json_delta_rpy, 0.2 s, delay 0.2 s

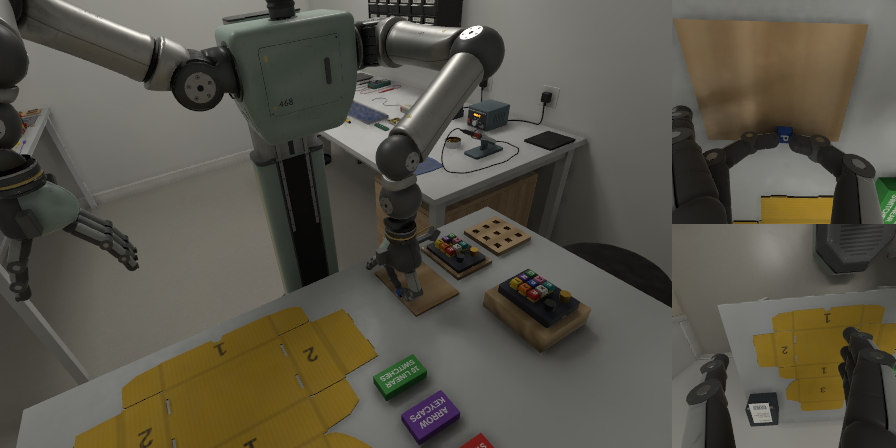R 420 -525 263, 0 0 -100, 0 100 0, 126, tips 0 -75 145, 23 74 147, 0 74 147, -23 74 147. L 516 0 13, 1 0 -100, 100 -4 1, 9, tips 0 14 129, 23 -99 132, 0 -12 131, -23 -99 132. Base. Camera 998 -339 603, -76 33 -56, 46 88 -10

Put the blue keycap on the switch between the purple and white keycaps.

{"left": {"position": {"x": -1.3, "y": 3.2, "z": 9.3}, "grip": 0.00, "index": {"index_x": 0.0, "index_y": 4.0, "index_z": 2.6}, "ring": {"ring_x": 0.0, "ring_y": 4.3, "ring_z": 2.8}}}
